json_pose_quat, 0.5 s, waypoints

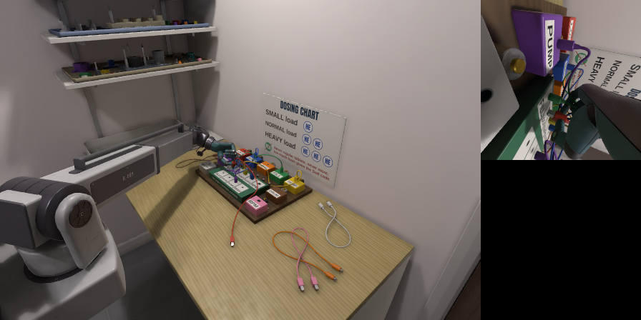R 738 184 83, -20 -84 -50, 97 -23 0, 0, tips 17 37 105, 20 59 104, 7 32 69, -8 28 62, -18 31 55. Base. Camera 45 -591 693, 60 63 -49, 72 -70 -3
{"arm": {"position": [0.738, 0.184, 0.083], "rotation": [0.310, 0.679, 0.535, -0.395], "gripper": 0.000, "thumb": [0.017, 0.037, 0.105], "index": [0.020, 0.059, 0.104], "middle": [0.007, 0.032, 0.069], "ring": [-0.008, 0.028, 0.062], "little": [-0.018, 0.031, 0.055]}, "base": [0.000, 0.000, 0.000]}

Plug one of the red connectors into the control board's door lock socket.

{"arm": {"position": [0.739, 0.179, 0.083], "rotation": [0.310, 0.680, 0.534, -0.396], "thumb": [0.020, 0.055, 0.093], "index": [0.022, 0.043, 0.093], "middle": [0.007, 0.033, 0.069], "ring": [-0.008, 0.029, 0.062], "little": [-0.017, 0.031, 0.057]}}
